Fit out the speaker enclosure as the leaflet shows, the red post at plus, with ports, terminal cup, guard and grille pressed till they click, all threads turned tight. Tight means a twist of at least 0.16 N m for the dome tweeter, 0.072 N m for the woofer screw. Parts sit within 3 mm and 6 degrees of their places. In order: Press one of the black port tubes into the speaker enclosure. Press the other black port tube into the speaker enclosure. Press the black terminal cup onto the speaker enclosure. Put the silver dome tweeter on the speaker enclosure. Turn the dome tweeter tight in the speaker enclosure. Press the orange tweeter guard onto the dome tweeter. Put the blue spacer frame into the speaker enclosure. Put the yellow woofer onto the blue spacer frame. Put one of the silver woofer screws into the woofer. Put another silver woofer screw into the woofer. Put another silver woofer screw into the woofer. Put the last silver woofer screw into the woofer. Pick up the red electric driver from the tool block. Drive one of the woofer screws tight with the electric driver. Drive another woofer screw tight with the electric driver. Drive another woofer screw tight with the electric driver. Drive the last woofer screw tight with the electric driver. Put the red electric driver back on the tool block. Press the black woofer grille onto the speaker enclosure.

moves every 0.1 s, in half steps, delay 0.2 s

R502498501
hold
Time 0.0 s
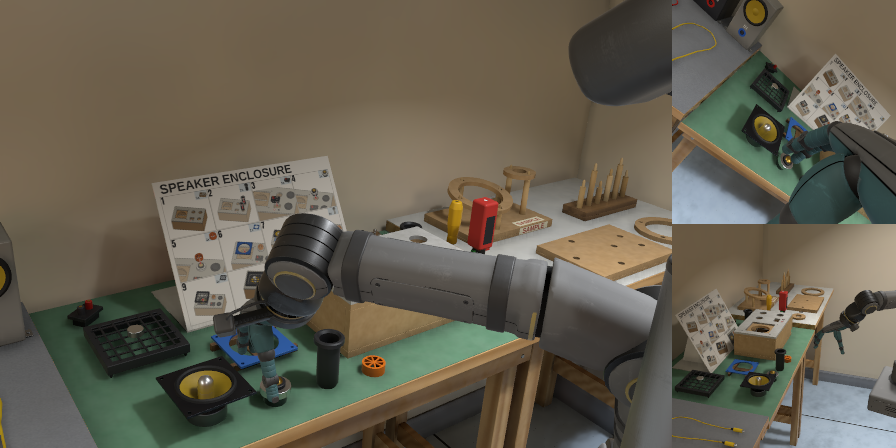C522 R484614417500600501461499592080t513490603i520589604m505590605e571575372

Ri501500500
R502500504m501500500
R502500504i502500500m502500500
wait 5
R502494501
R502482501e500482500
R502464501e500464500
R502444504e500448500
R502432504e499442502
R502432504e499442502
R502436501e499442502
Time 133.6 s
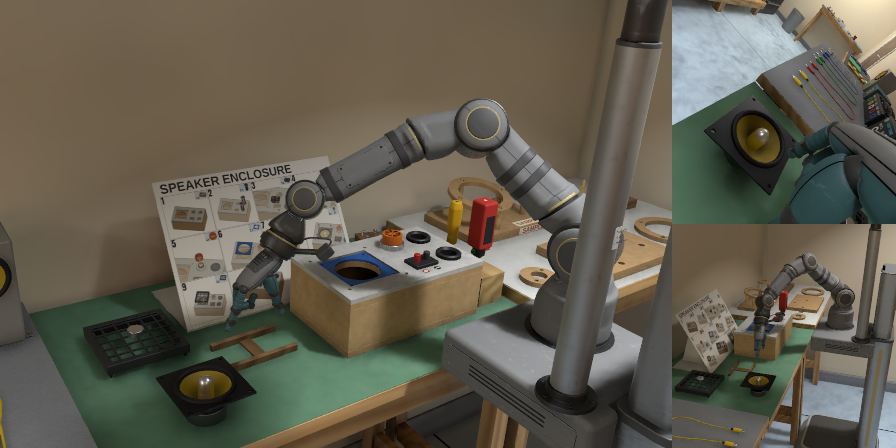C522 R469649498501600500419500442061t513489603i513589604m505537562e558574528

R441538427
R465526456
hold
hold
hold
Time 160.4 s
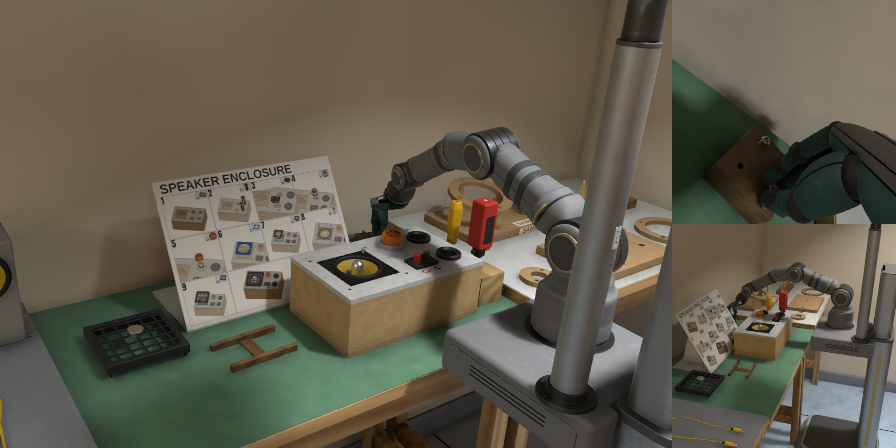C522 R535668650501600500466500594002t513531605i520547605m505545605e577587562

R467412413499468502500
R462418395500462500500
R460424388500458500500
R461428383500458500500
R463430382498458499500
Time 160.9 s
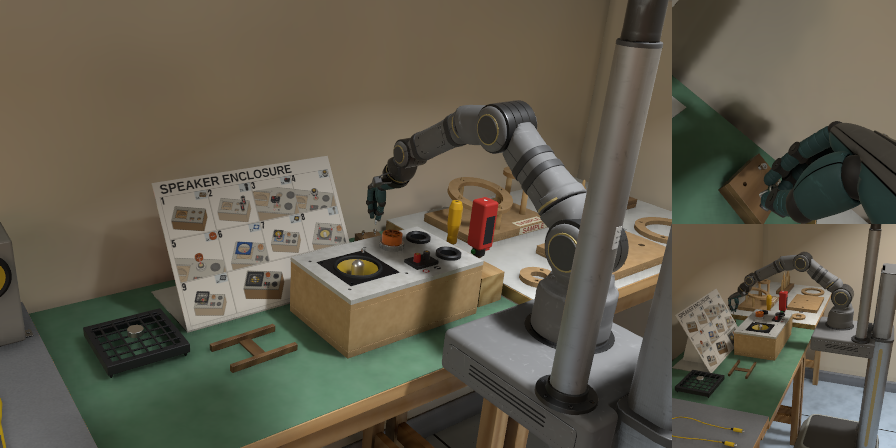C522 R529649634500600501448499585002t513531605i520547605m505545605e583569552

R462436376498456499500
R465448373498454499500
R467464368497452500500
R471476363497450500500
R474484360497450500500
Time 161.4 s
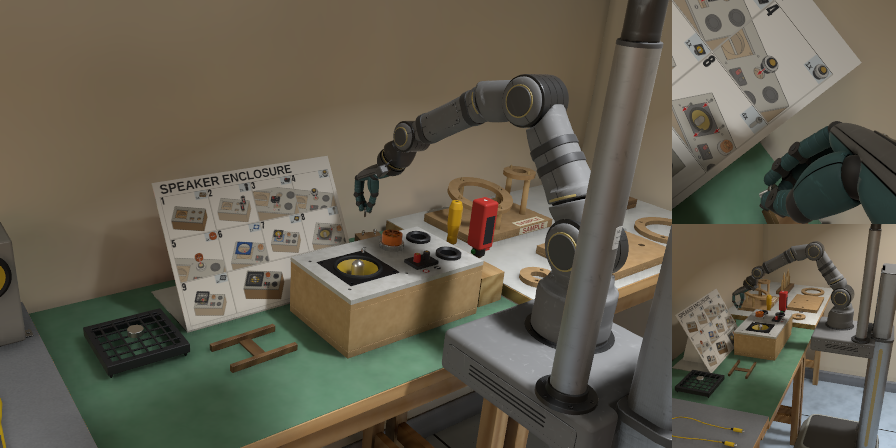C522 R522638611500600501427500568002t513531605i520547605m505545605e591557541

R477486360499450502500
R480486360500450500500
R482486359500450500500
R485488359498450499500
R488494359497452500500
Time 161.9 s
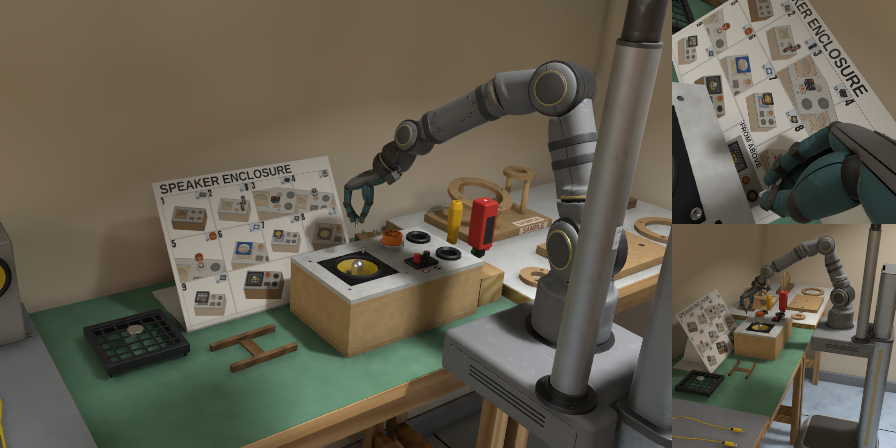C522 R517634583500600501408500539002t513531605i520547605m505545605e597551531

R491500359497452500500
R494514362497452500500
R497528370500454500500t501503498
R501544399500464500500
R501552432500476500500
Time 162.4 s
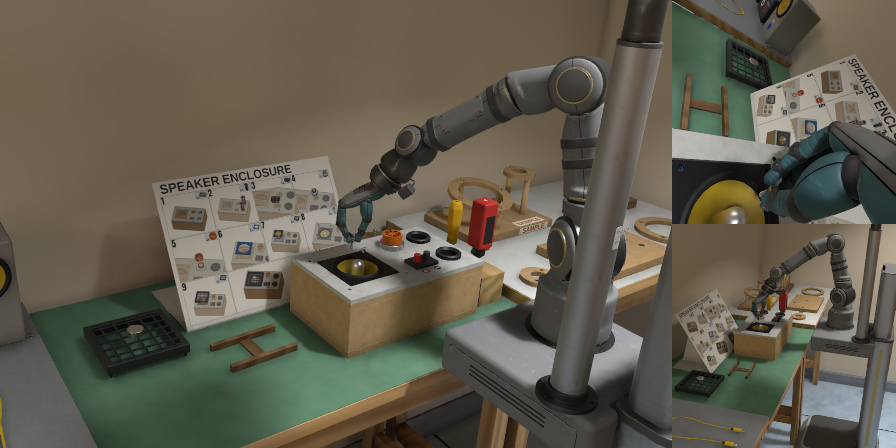C522 R514634554500600501400500506002t513531605i520547605m505545605e600548522

R502542464
hold
hold
hold
R500500503500500500500
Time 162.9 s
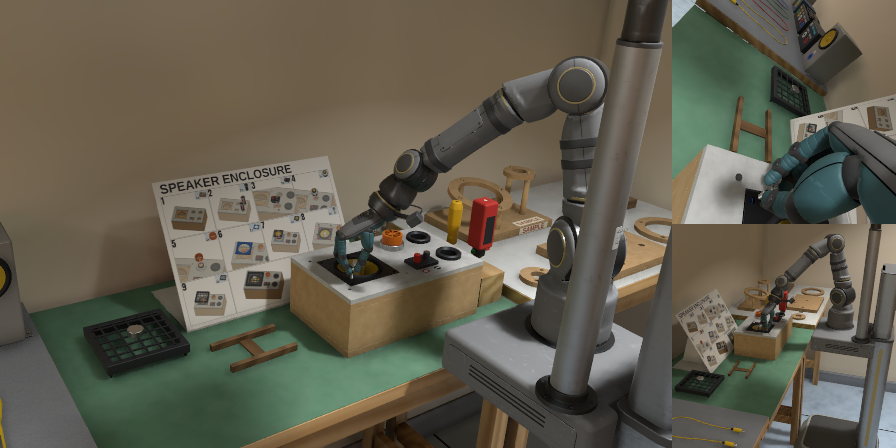C522 R514642542500600501400500492002t513531604i520547605m505545605e599549524

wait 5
R500500503
hold
hold
hold
R500500503495500496500
R502502504492500491500
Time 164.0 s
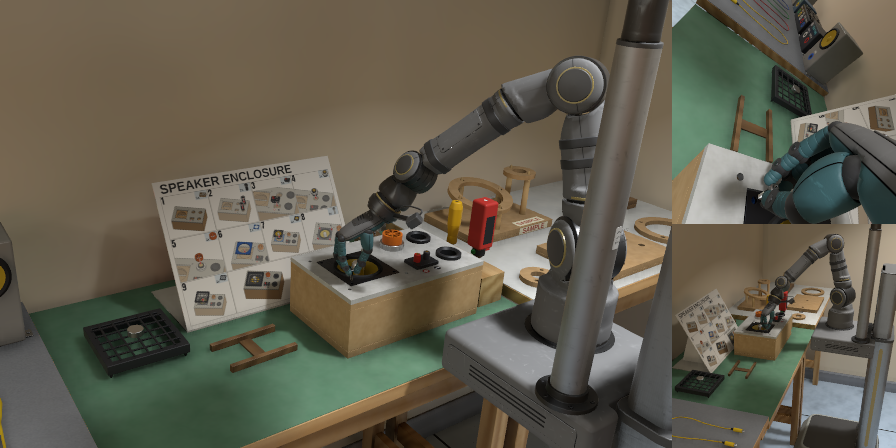C522 R514642543500600501400500492002t513531604i520547605m505545605e599549525

R502504504494500489500
R502508504
R503508503
R502510501
hold
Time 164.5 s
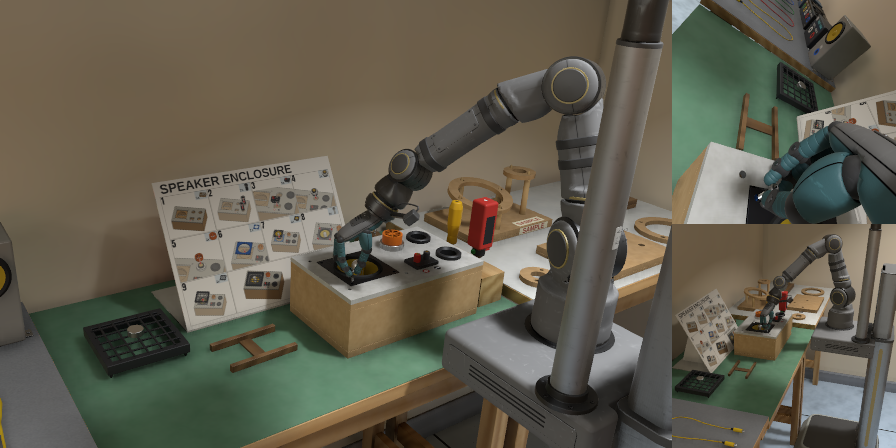C522 R514644543505600498400505492002t513531604i520547605m505545605e597550527

R500504497
hold
Rt500502500i499497499
hold
hold
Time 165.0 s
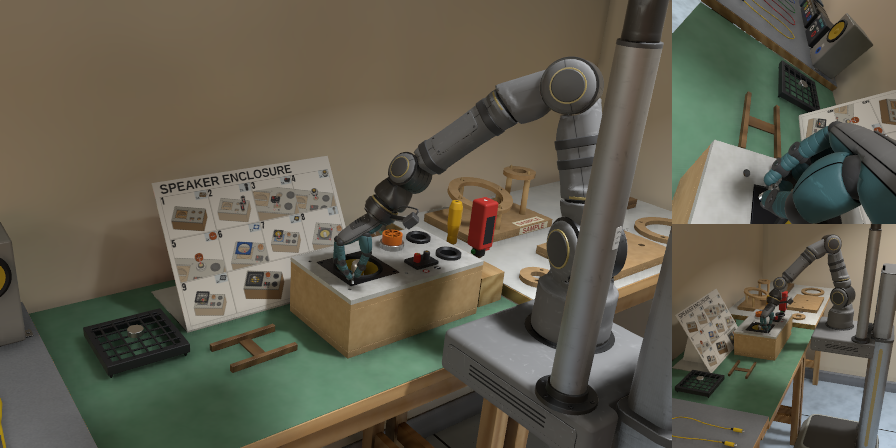C522 R514645542505600498400505492002t513531604i520547605m505545605e597550527

R500504500
R500508500
R500512500
R502512501
R500512503
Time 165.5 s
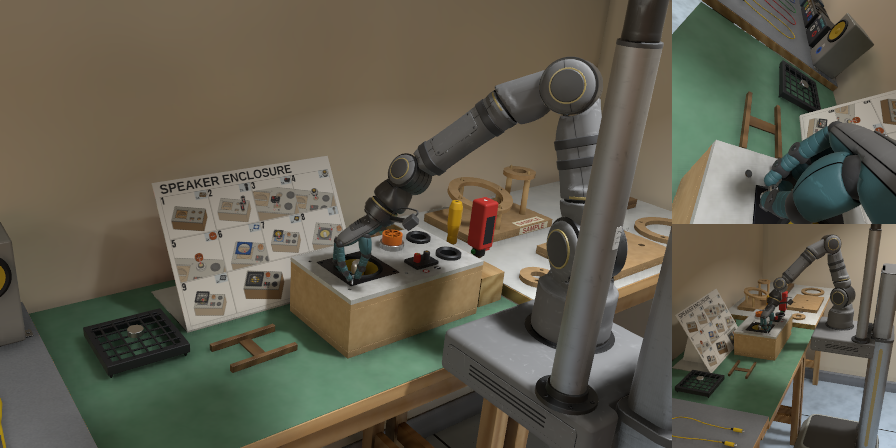C522 R514646542505600498400505492002t513531605i520547605m505545605e597550528

R502510504
hold
R502504504
hold
hold
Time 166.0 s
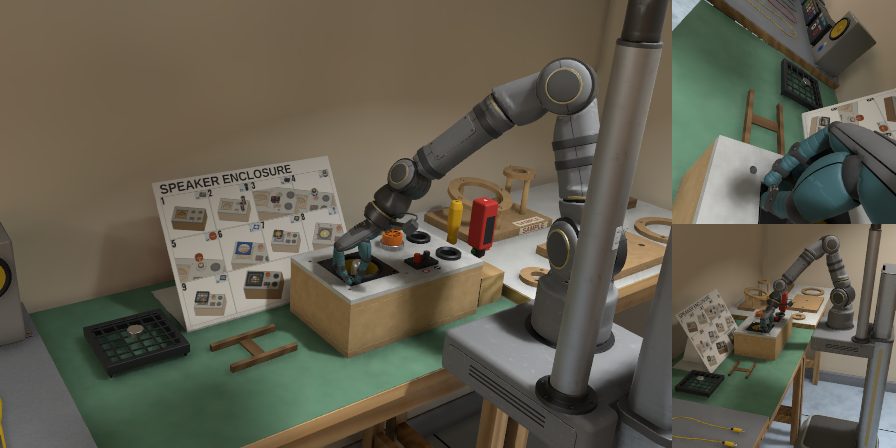C522 R514647542505600498400505492002t513531605i520546605m505545605e596551530

Ri500499500
R500500503t500501500
Rt500499500i500501500m500501500
R500500503t500499500i500502500m500502500
Rt500498500i500503500m500503500
Rt500497500i500504500m500503500
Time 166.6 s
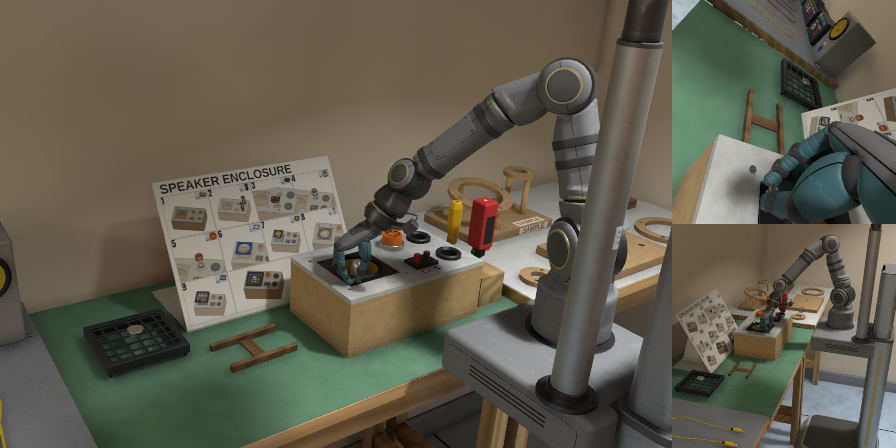C522 R514647543505600498400505492004t513530605i520547605m505545605e596551530

Rt500495500i500507500m500507500
Rt500495500i500509500m500508500
Ri500509500m500507500
Ri500507500
hold
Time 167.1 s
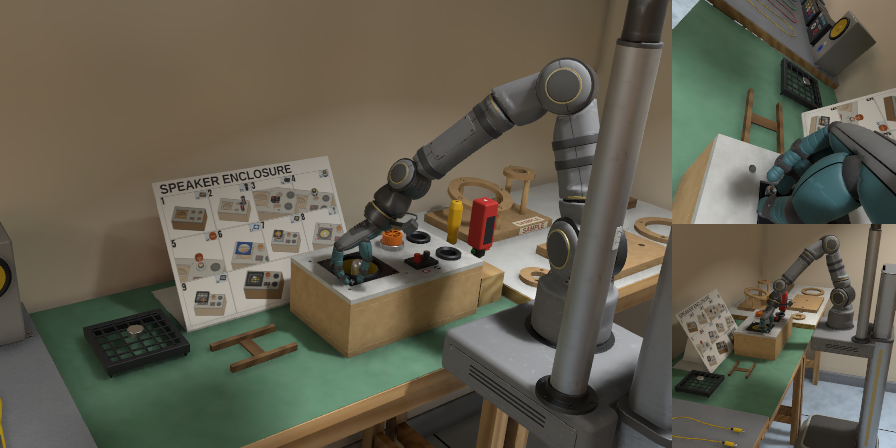C522 R514647543505600498400505492016t513524605i520554605m505553605e596551530

hold
R502480501m500502501
R502460501i501500501
R502446501i500498501m500501500
R502448501i500496501m500499500
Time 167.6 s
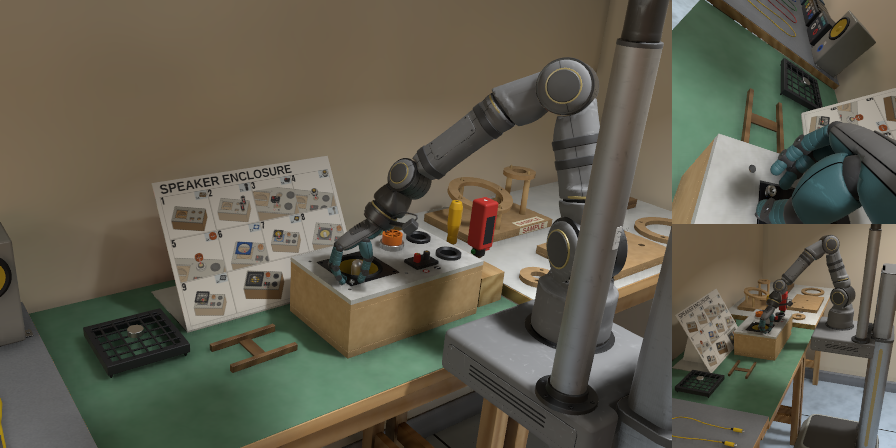C522 R514646543505600498400505492022t513523605i520559605m505556605e597550528

R502464501i500497500
Rm500499500
hold
hold
hold
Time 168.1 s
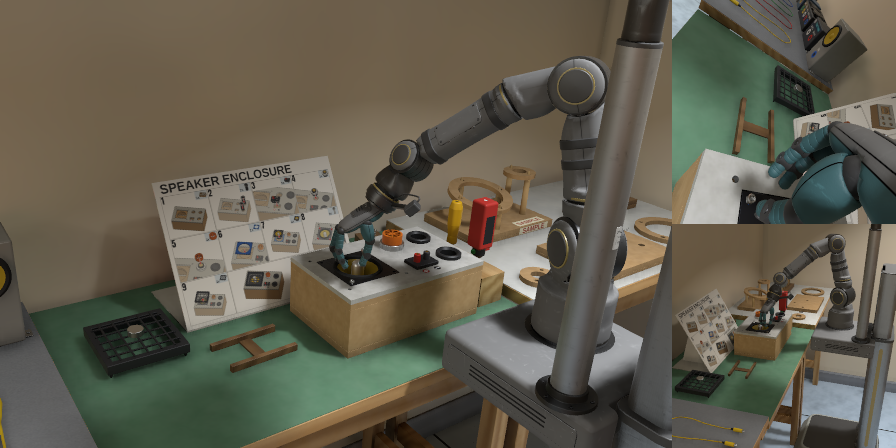C522 R515638543505600498400505492020t513523605i520556606m505556606e599548522

B500504500
B500515500
B500530501
B500545501
B500555501
B500560501
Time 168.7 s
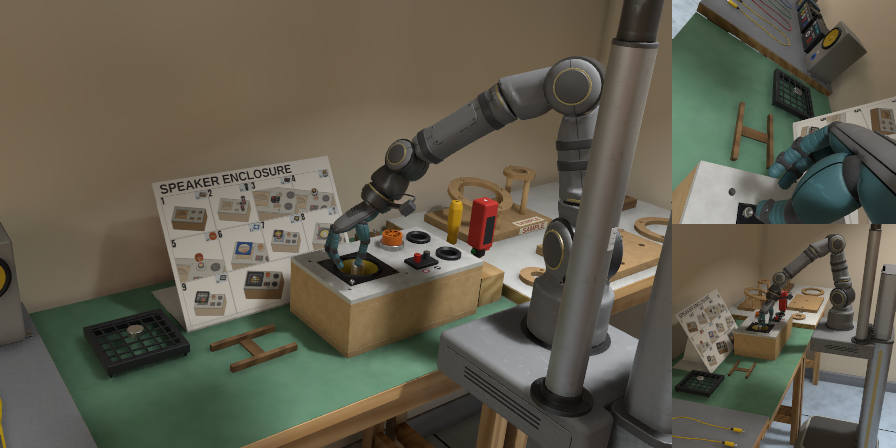C522 R506638537505600498400505492020t513523605i520556606m505556606e590548517

B499559501
B499554501
B500543501
B500529501
B501513500
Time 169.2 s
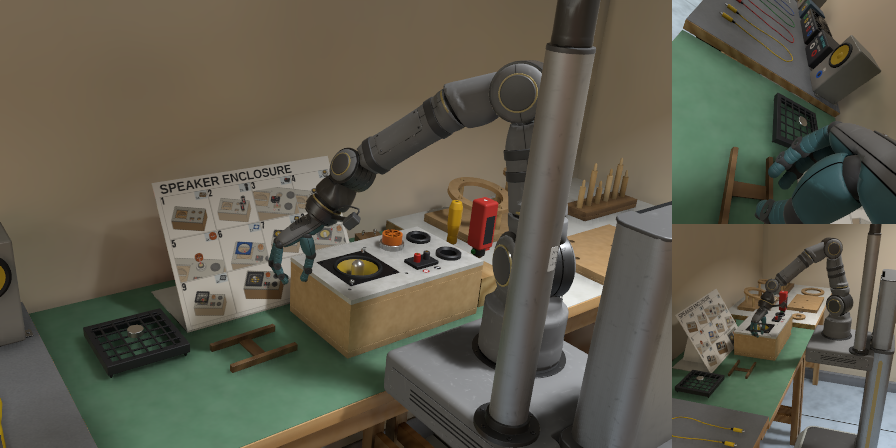C522 R484638521505600498401505492020t513523605i520556606m505556606e567548500

B510504500
B524504500
B537507500
B540509500
B532507500
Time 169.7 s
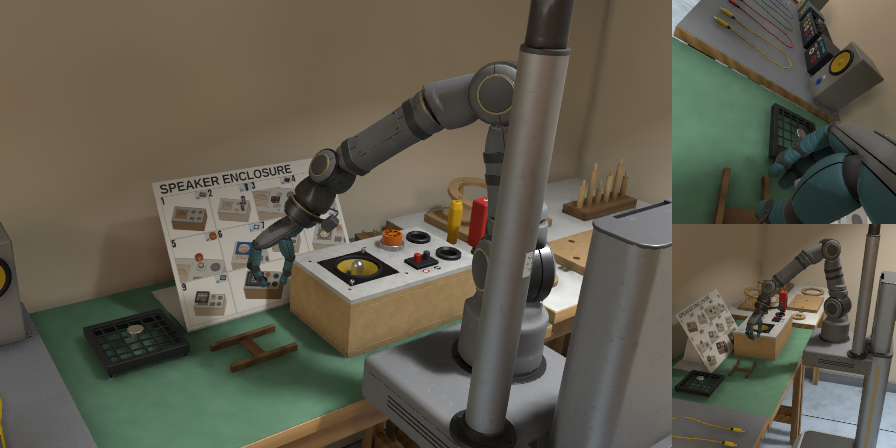C522 R476638523505600498400505491020t513523605i520556606m505556606e558548505

B516504500
R505496497
hold
hold
hold
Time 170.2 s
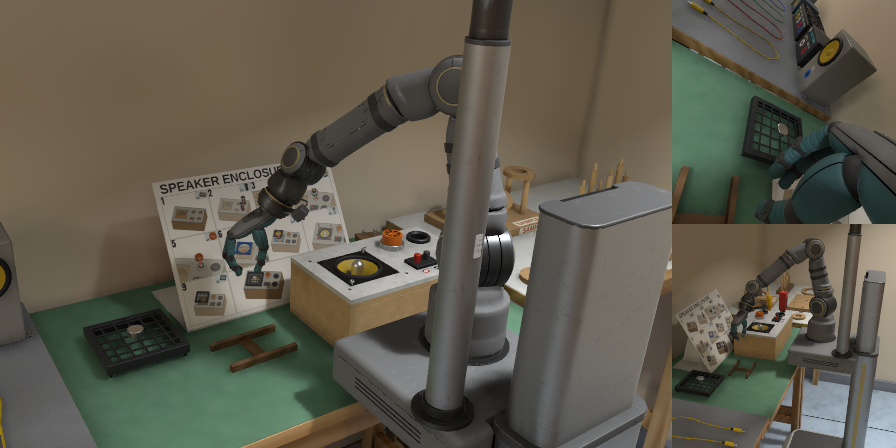C522 R467638530505600498401505491020t513523605i520556606m505556606e551548510

hold
hold
R519498530503512505500
R535498563505524510500
R550496600505538510500
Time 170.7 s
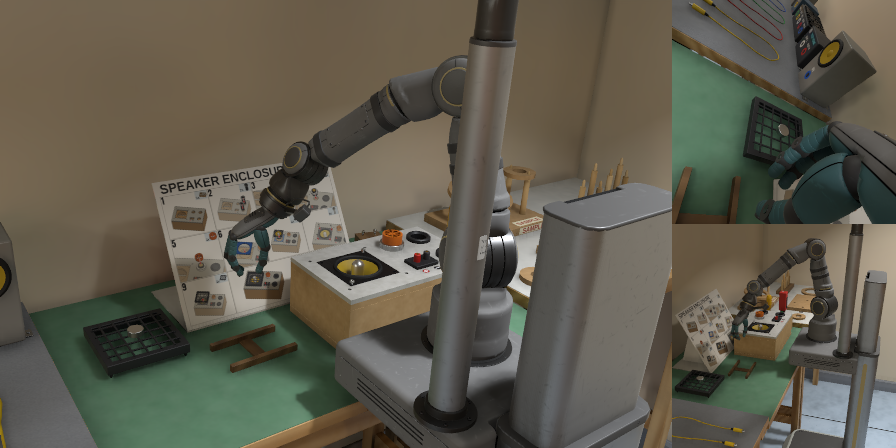C522 R468638531505600498400505492020t513523605i520556606m505556606e552548510

R557496620502544507500
R562496629502548504500
R572496630502550501500
R581494627500552500500
R589494620500552500500
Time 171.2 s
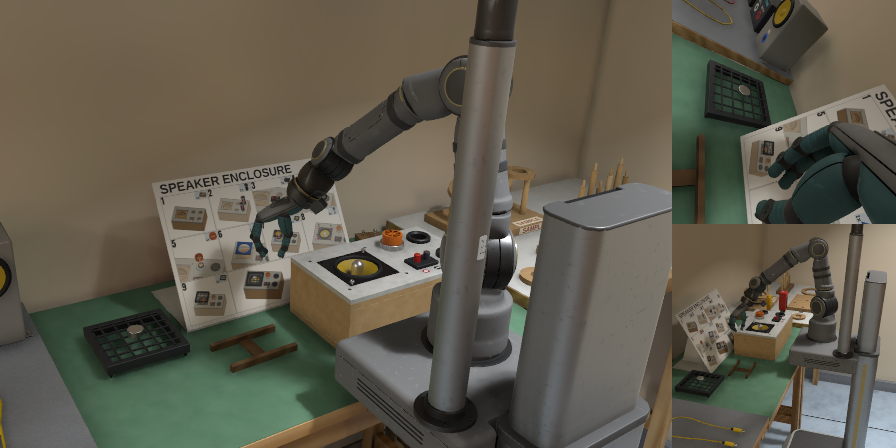C522 R481638556499600500403500526020t513523605i520556606m505556606e555548508

R595494616501554498500
R599496611501556498500
R602496608501558498500
R602496608500560500500
R594496614500562500500
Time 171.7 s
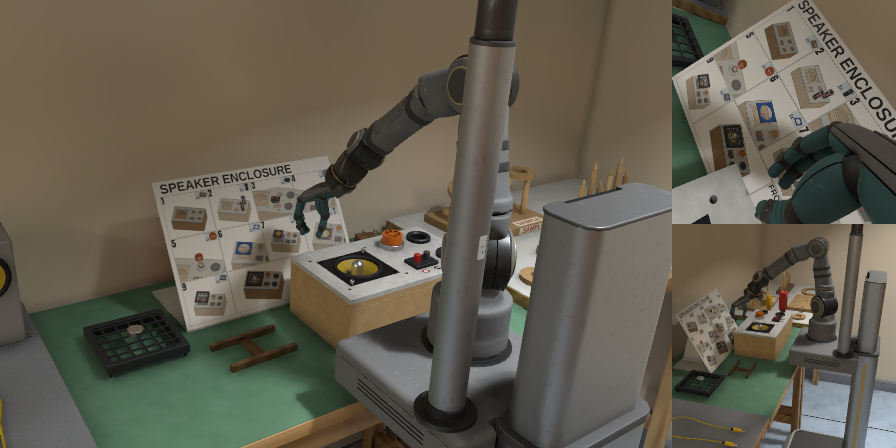C522 R500637579500600500420500561020t513523605i520556606m505556606e557548509

R580496624500562500500
R565496632501560498500
R554496638501558498500
R546498642501558498500
R539500643501556498500
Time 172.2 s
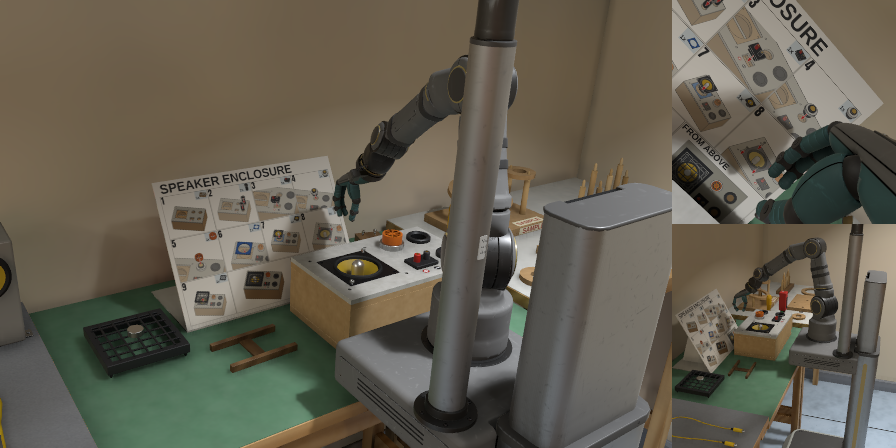C522 R514636602499600500449500586020t513523605i520556606m505556606e557550518

R532502645501556498500
R525502647501556498500
R522506647501556498500
R518514646501554498500
R514540632501548498500
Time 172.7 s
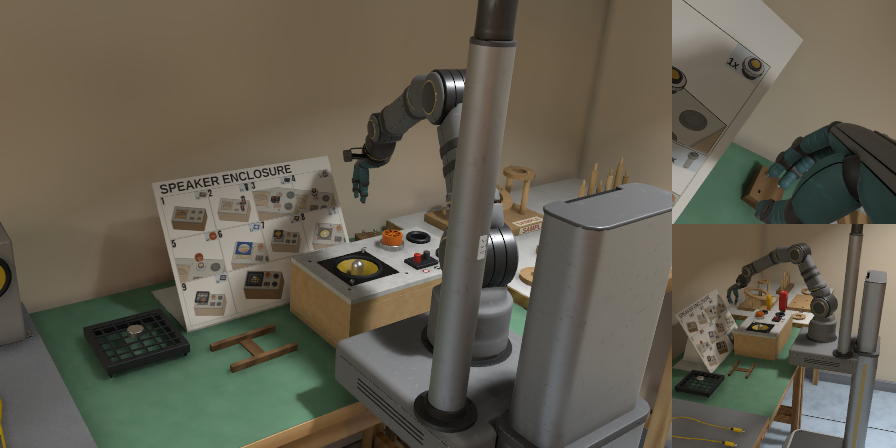C522 R522636631499600499487501599020t513523605i520556606m505556606e548560536

R510572613501540498500
R504606583501530498500
R501624557503520500500
R498620536503514500500
R497602524
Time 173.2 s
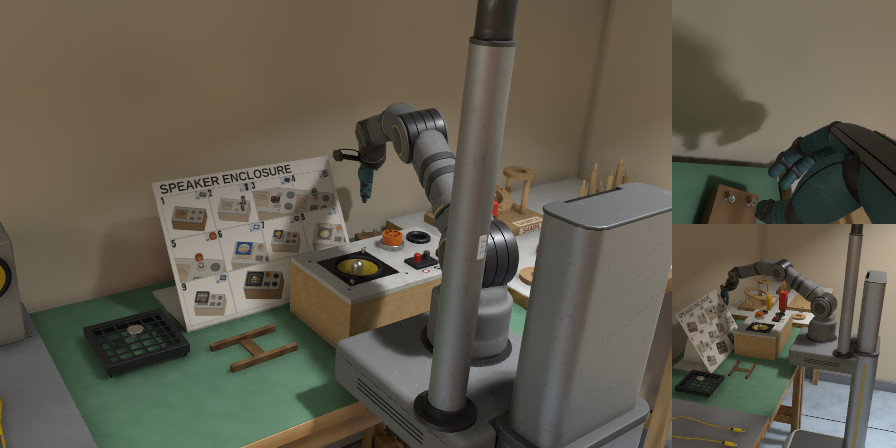C522 R524650653500600499514501599020t513523605i520556606m505556606e540584553

R498566514
R499534507500502500500
hold
hold
hold
